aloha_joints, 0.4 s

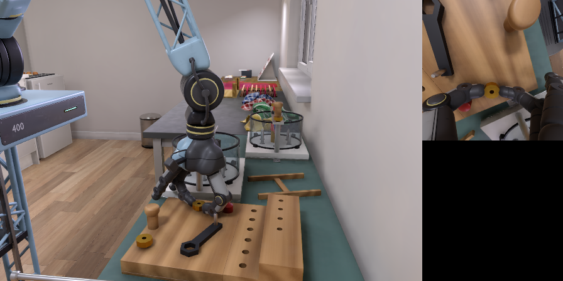R joints 19 40 19 123 -26 24 -129, 573 -14 34, -5 4 -100, -87 49 6, 24, tips 0 -27 157, 30 111 168, 0 21 159, -30 114 166. Torso joints 528. Camera 731 -689 406, -18 94 -29, 98 18 -1
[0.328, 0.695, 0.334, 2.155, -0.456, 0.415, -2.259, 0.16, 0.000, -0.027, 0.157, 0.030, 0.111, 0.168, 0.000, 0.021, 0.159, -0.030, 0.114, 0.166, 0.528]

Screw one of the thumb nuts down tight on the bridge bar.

[0.349, 0.630, 0.371, 2.163, -0.431, 0.475, -2.292, 0.06, 0.000, -0.018, 0.154, 0.030, 0.101, 0.173, 0.000, 0.008, 0.154, -0.030, 0.106, 0.171, 0.528]
